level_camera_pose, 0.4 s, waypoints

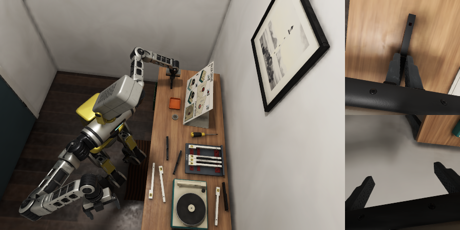R -180 1089 133, 23 91 -36, 93 -9 37, 110. L 152 1368 1173, 1 97 26, 100 0 -4, 10. Base. Camera 1404, 10 85 51, 99 -11 0
R455772283523591464593491537110 L538842543501597526600500496010 B500500500

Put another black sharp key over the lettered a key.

L538836541502597526600500494000
